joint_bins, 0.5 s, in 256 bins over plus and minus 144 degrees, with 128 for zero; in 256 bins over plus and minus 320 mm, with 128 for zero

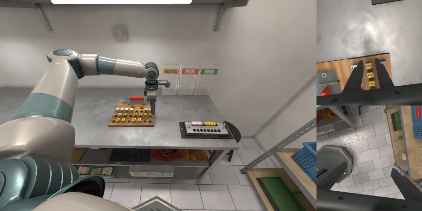R joints 31 106 -12 127 -67 97 -147, 338 -498 238, 0 0 -100, 0 -100 0, 128. L joints 104 48 -107 111 -84 80 -6, 567 265 81, 0 0 -100, -92 -40 0, 33. Torso joints 616. Base. Head 24 41. Camera 130 34 550, 69 31 -66, 41 -91 0

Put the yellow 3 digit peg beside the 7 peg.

128 128 128 128 128 128 128 255 127 129 128 128 127 128 128 65 128 128 128 128 128 128
